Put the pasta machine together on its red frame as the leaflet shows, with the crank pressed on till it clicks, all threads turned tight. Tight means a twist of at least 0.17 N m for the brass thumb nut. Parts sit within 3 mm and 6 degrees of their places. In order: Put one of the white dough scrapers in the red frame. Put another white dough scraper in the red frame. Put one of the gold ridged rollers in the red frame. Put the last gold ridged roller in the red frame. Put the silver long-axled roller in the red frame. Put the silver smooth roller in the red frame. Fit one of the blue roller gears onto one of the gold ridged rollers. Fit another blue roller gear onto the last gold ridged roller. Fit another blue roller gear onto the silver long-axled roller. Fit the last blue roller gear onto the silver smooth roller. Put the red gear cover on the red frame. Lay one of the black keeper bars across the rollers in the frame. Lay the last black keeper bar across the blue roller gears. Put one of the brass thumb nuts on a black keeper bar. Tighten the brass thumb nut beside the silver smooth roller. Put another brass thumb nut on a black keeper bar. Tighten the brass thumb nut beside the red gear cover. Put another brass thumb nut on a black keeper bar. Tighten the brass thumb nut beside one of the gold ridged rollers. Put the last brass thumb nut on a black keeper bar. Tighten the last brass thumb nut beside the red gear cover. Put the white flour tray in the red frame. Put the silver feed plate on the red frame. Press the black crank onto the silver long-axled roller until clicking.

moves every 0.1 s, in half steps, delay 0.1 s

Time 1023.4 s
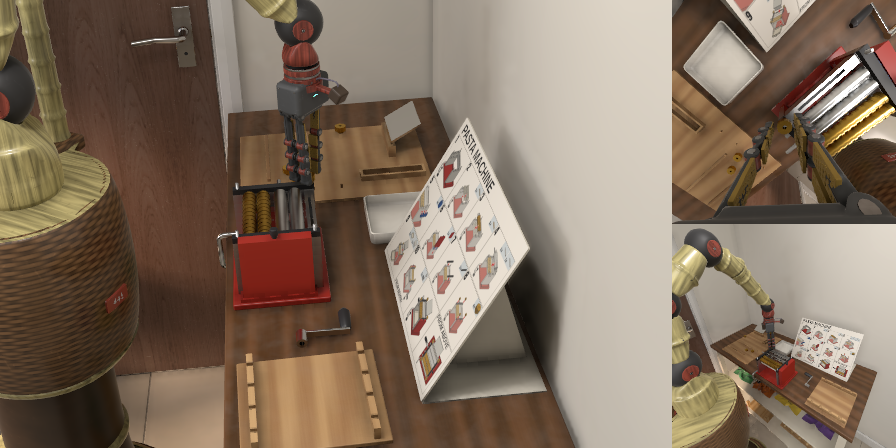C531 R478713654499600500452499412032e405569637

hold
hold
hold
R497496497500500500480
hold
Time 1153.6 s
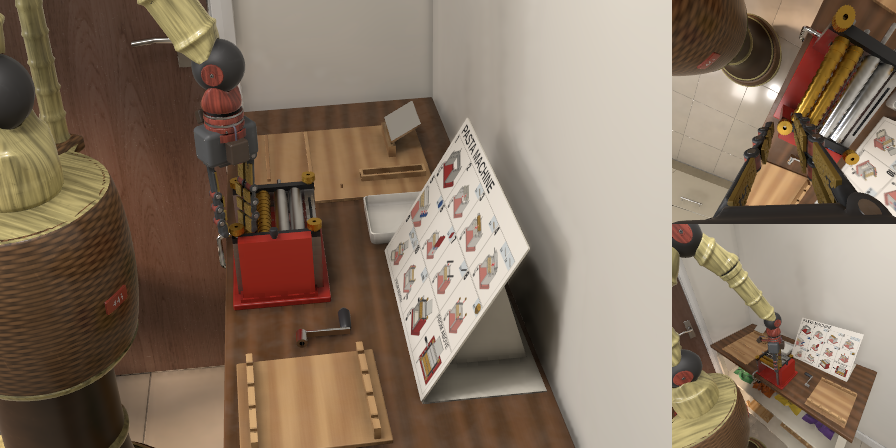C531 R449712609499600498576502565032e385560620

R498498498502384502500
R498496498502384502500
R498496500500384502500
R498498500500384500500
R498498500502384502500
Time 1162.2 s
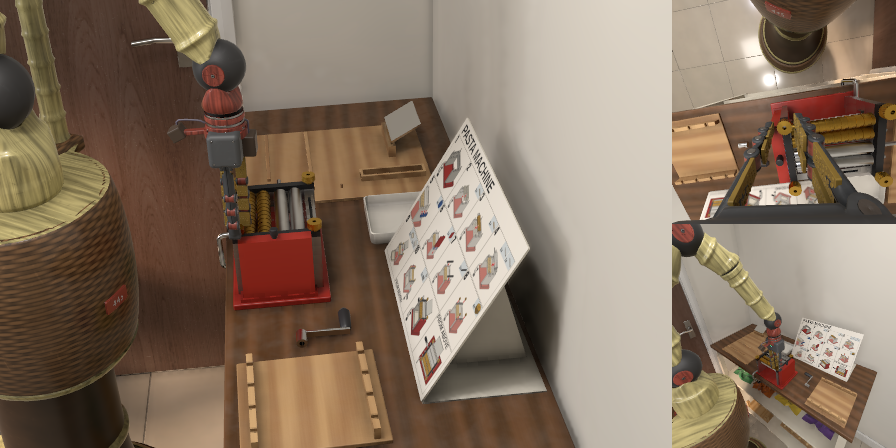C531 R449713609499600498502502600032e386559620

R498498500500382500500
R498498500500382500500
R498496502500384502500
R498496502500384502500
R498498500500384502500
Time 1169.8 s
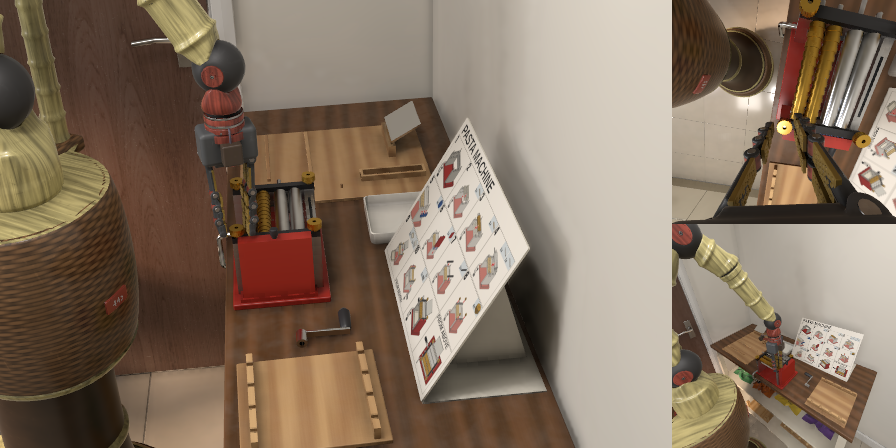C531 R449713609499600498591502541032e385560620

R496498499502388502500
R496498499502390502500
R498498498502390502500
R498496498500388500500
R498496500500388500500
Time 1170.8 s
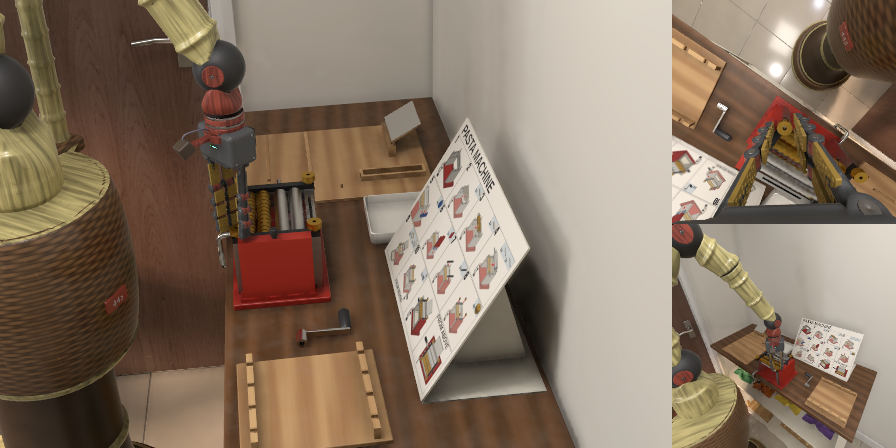C531 R449713609499600498425501566032e386560620

R498496500500390502500
R496496499500390500500
R496498501502388502500
R496498499502388502500
R498498500500388502500
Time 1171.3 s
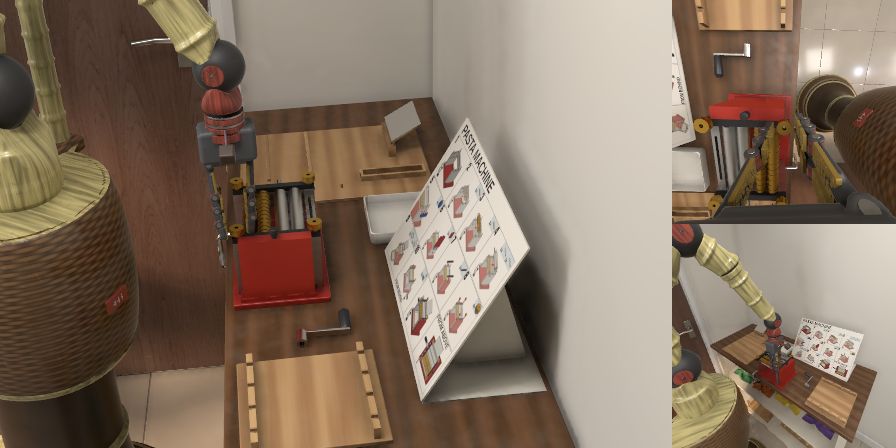C531 R449713609499600498404499473032e386560620

R498496500500396500500
R498496500500434500500
R496496499500474500500
hold
R498498500
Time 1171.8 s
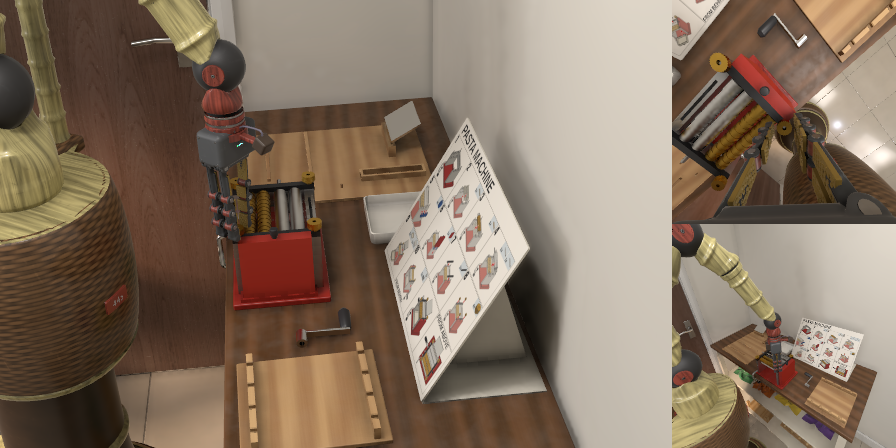C531 R449713609499600498444498417032e386560620

hold
hold
R496496499500500500480
hold
hold
hold
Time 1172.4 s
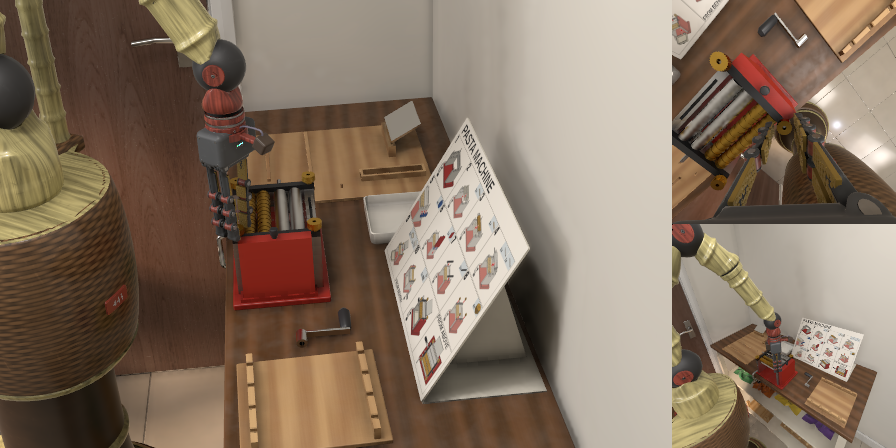C531 R449713609499600498444498417032e386560620

hold
hold
hold
hold
hold
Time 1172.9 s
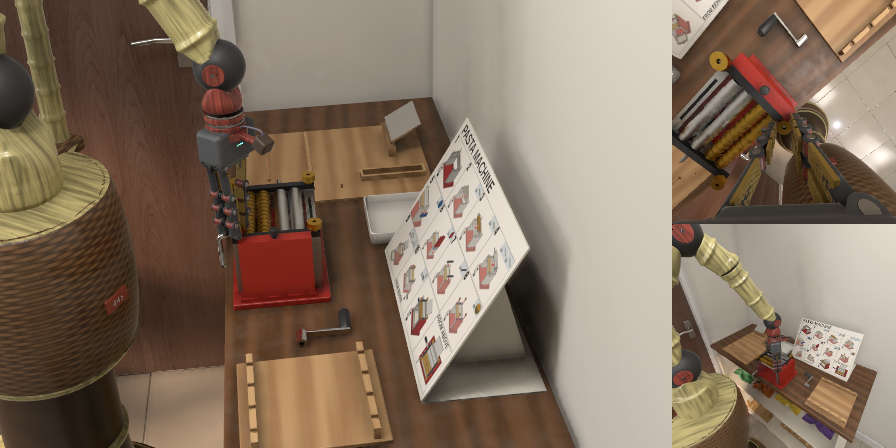C531 R449713609499600498444498417022e386560620

hold
R498498498500524498500
R498498498500564498500
R498498498500594498500
R498498498500606498500
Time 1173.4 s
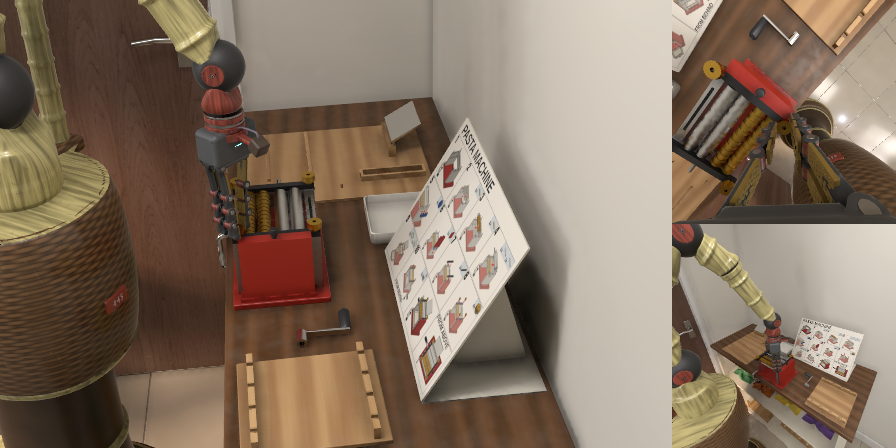C531 R449713609499600498429498430022e386560620

R498498498499608496500
R498498498499608496500
R498498498498606498500
R499496496500606498500
R499496496500606498500
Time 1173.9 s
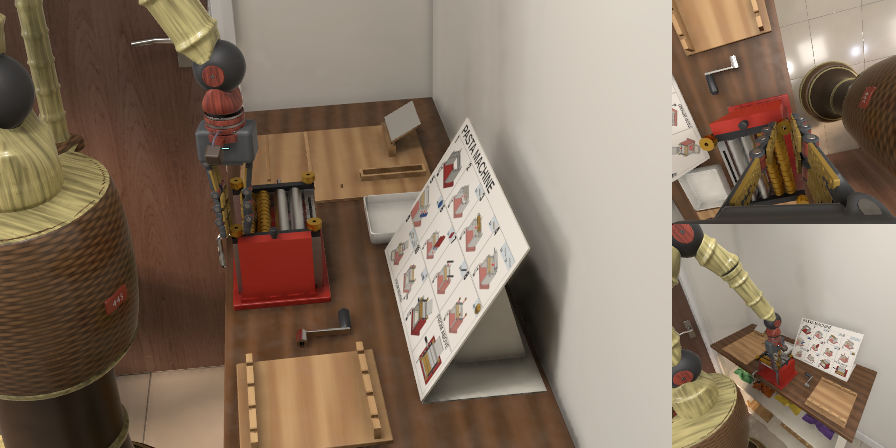C531 R449713609499600498402499518022e386560620

R497496495499608496500
R497496497498608498500
R497496497498608498500
R497496497498606498500
R497496497498606498500
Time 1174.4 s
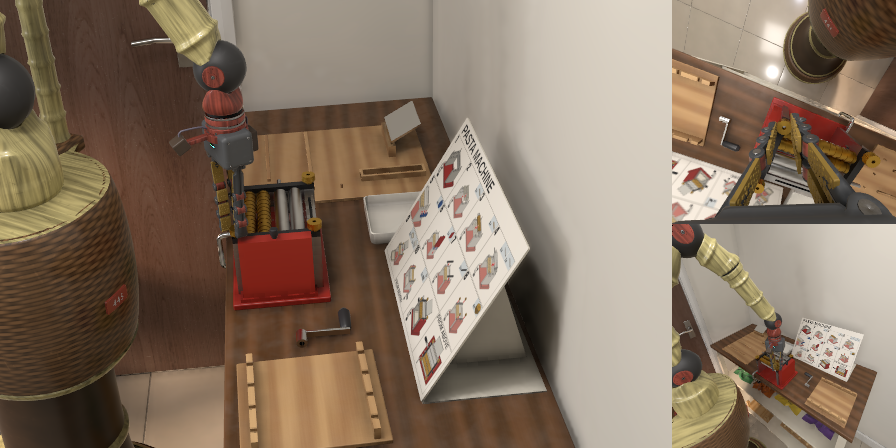C531 R449713609499600499458500591022e386560619

R497496497498606498500
R497496497498608498500
R497496497498608498500
R496496499498608498500
R496498499498606498500
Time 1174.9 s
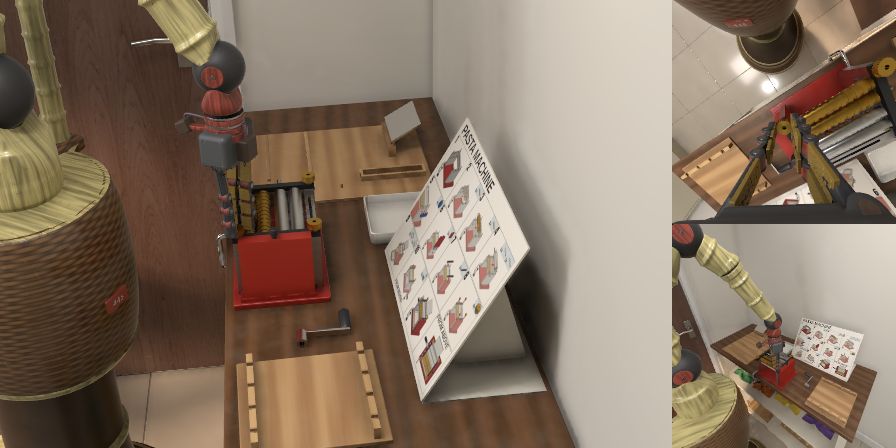C531 R449713609499600499542501591022e386560620

R496498499498606498500
R496496499500586498500
R496496499500546500500
hold
hold
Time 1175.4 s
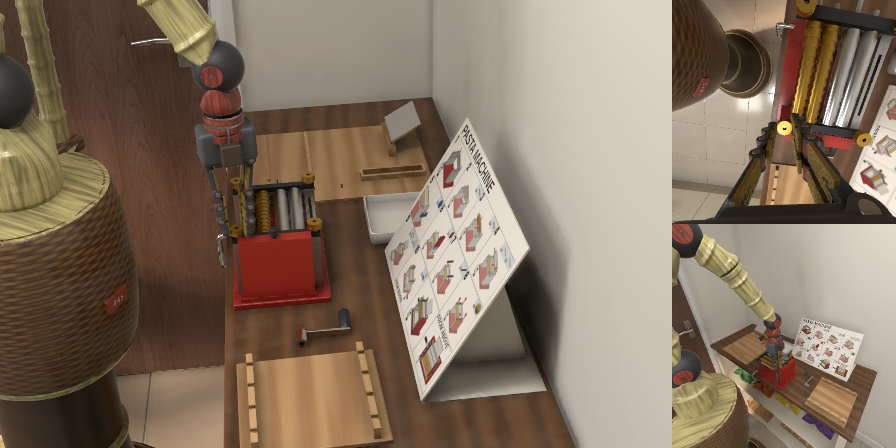C531 R449713609499600498596501530022e386560620

hold
R497496497500544498500
R498496500498580498500
R497496497498566500500
hold
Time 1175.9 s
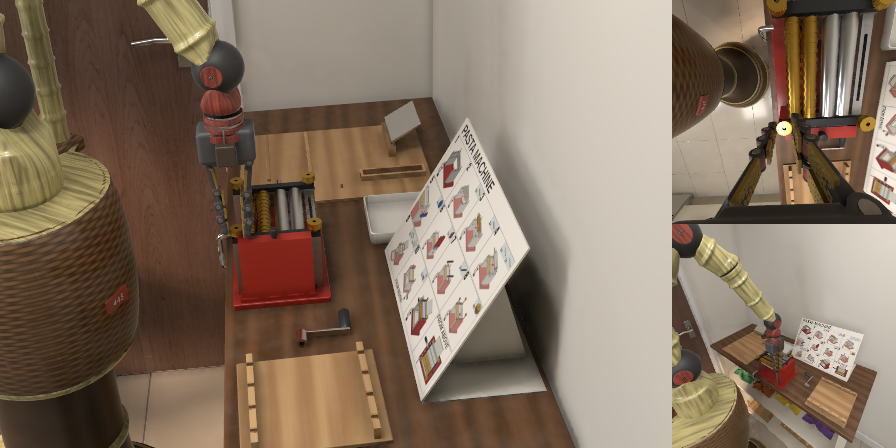C531 R449713610499600499600501501022e385560620

hold
hold
R497496497500544498500
R497496497500582498500
R497496497498568498500
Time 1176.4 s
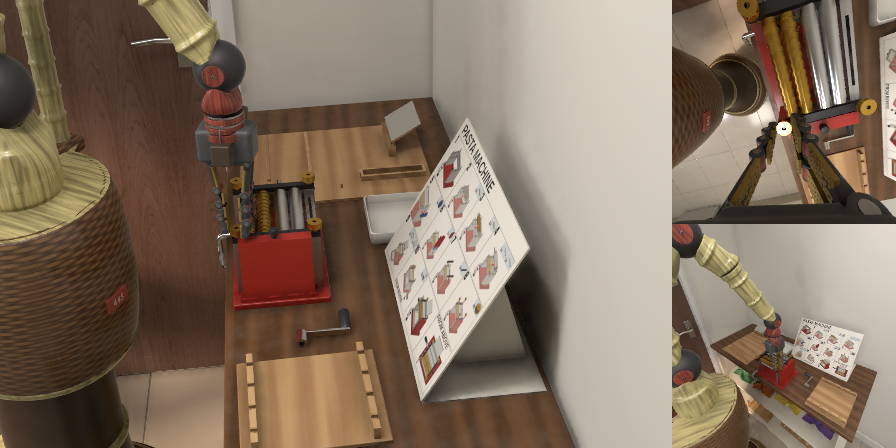C531 R449713610499600499598501480022e385560620

hold
R498496500500506500500
hold
hold
R498498500500534500500
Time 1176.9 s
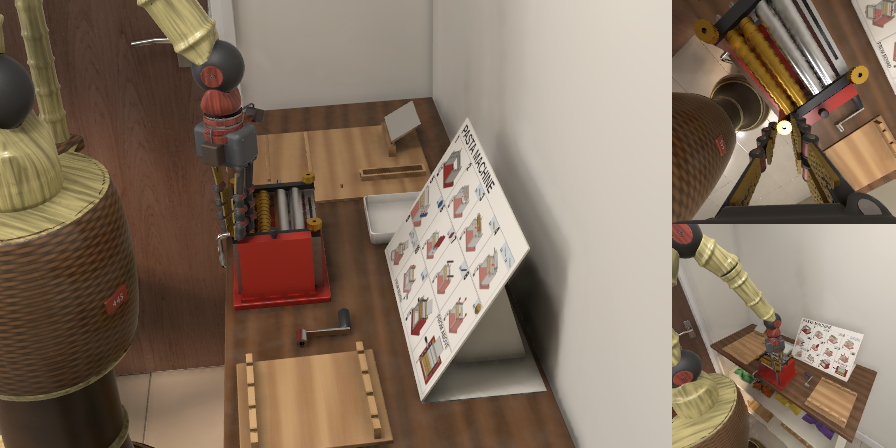C531 R449713609499600498587500452022e385560620

R498498500500566498500
R498496500500582498500
R498496500498578498500
R498496498498552498500
R496498499
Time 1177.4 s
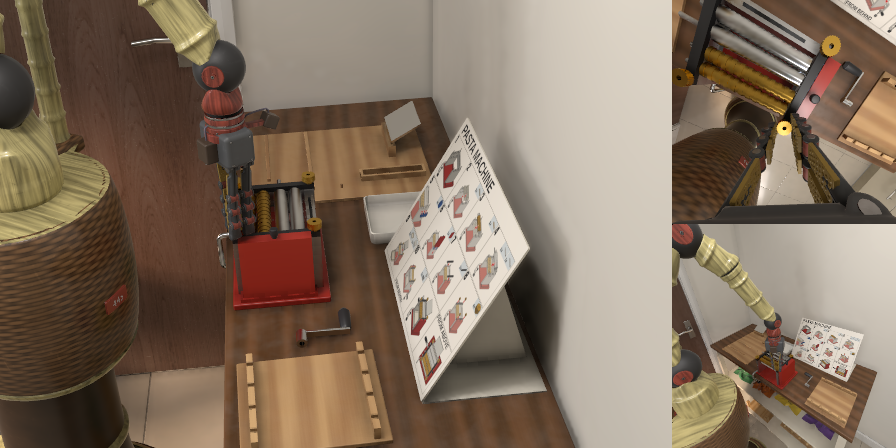C531 R449713609499600498553499415022e386560620

R494498499500504500500
hold
hold
R494498499500502500511
hold
hold
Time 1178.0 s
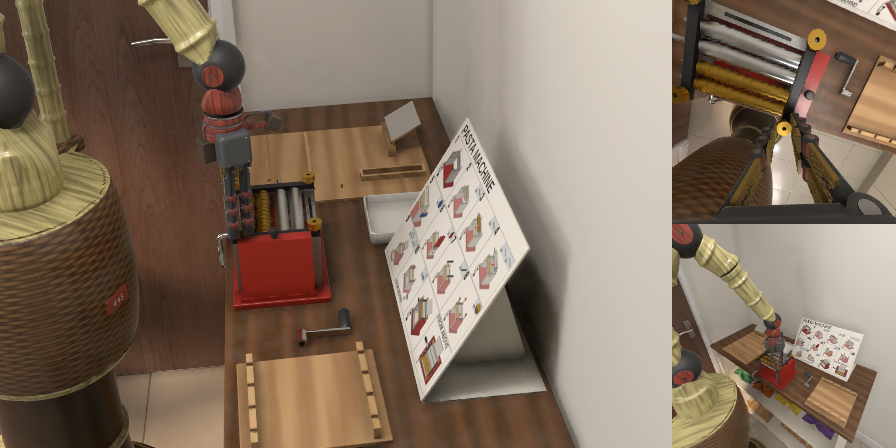C531 R449713609499600498545499411022e385560620

hold
hold
R496496499
hold
hold
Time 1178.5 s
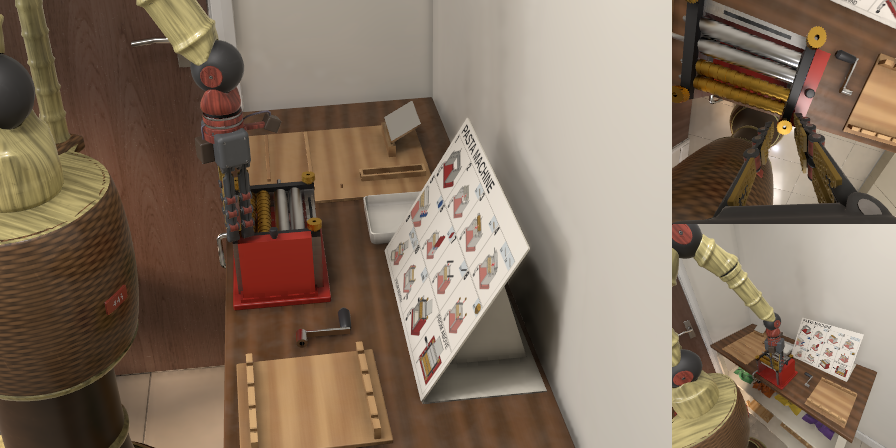C531 R448713609499600498545499411033e385560620

R498494500
R498472500
R496450499
R496446499
R496458499
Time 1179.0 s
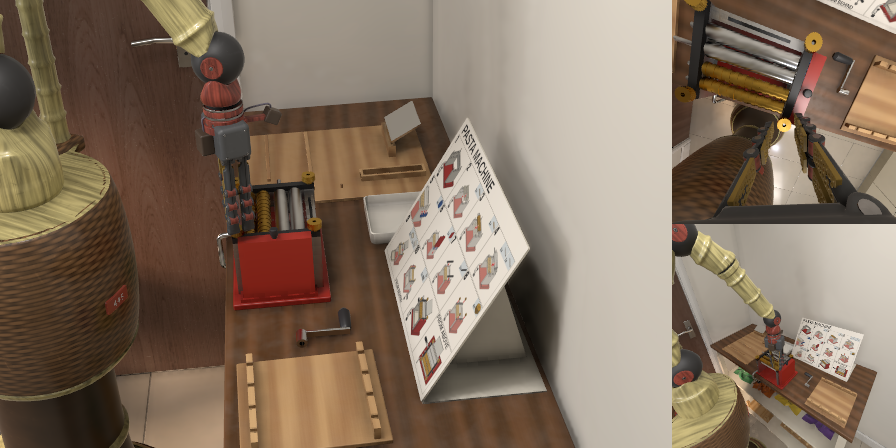C531 R449708609499600498545499411033e381558621

R498478498
hold
hold
hold
hold
